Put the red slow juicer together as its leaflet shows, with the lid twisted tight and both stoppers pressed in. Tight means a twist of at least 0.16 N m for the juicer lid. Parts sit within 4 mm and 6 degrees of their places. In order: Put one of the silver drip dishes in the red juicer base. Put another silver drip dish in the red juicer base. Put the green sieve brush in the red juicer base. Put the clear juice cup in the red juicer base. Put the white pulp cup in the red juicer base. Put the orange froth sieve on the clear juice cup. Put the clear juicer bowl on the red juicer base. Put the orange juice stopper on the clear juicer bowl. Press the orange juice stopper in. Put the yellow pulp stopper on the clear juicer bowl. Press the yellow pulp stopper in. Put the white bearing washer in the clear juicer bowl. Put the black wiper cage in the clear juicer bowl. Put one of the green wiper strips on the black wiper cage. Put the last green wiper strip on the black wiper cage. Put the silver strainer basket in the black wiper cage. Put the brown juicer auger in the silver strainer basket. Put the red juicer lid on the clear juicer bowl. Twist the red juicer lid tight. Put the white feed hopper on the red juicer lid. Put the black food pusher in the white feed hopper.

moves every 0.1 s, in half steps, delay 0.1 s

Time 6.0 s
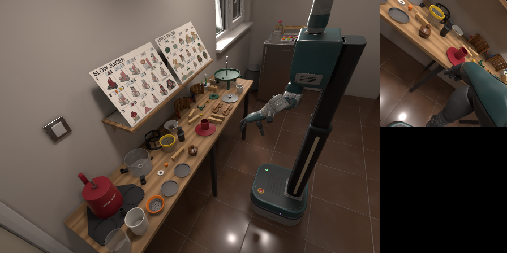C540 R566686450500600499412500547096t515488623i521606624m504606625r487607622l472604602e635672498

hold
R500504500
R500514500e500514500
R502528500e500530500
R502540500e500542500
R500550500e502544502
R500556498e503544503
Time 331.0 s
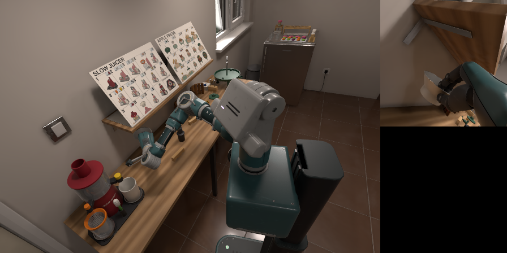C540 R413678441473565571477424561000t515541624i524553626m506554625r489542556l478542551e484624440

R462448393502478500500e461476465
R461440399502478500500e463468463
R460432405500478500500e467454462
R460422411500478500500e473450463
R460416415500476500500e482448469
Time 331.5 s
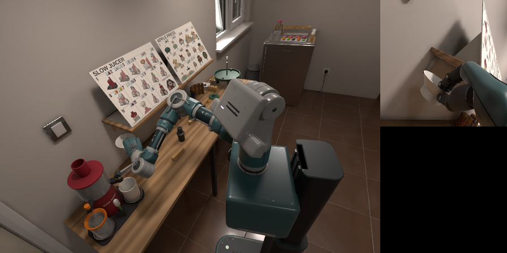C540 R402662416460565565465424554000t515541624i524553626m506554625r489542556l478542551e475615431

R459414419498476500500e486450470
R458414421498476500500e488452471
R458412423500478500500e490454471
R458412421500476500500e491454467
R458414421500476500500
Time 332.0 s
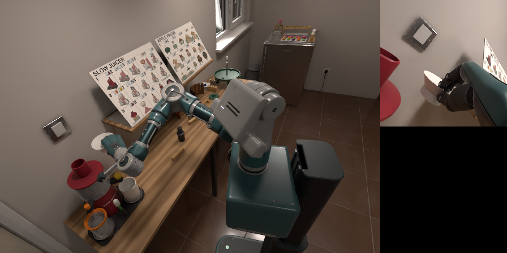C540 R391641396449565555454424547000t515541624i524553626m506554625r489542556l478542551e472602422

R457416419500476500500
R455426418500474500500
R456440421500474500500
R466474439502474500500
R479506458502478500500
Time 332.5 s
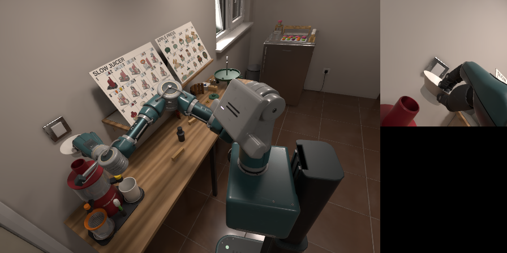C540 R379625376438566543445425536000t515541624i524553626m506554625r489542556l478542551e470596415

R490528479500486500500
R498530491500492500500
R501520496
hold
hold
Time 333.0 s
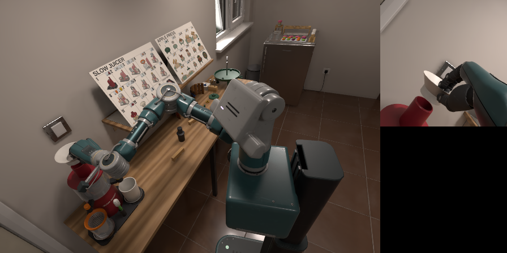C540 R378630373435566539442425531000t515541624i524553626m506554625r489542556l478542551e469599415

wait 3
R502500498
Rt505523490i497487495m499488493
hold
R501500496
hold
